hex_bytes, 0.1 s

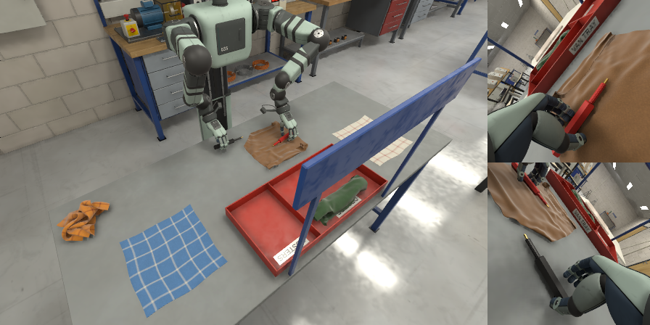R -110 746 844, -1 100 0, 65 0 -76, 38, tips 12 14 105, 18 64 106, 3 65 105, -11 65 102. L 191 757 900, -1 100 0, -60 0 80, 32, tips 12 -17 105, 18 -62 105, 4 -62 105, -11 -62 102. Base. Camera 770, -1 72 69, 100 1 0

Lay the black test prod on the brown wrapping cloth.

80280381480080080086D8008008008008008008008008008008008007FF7FE7FB8008008009B0800800800800800800800800800800800800800800800
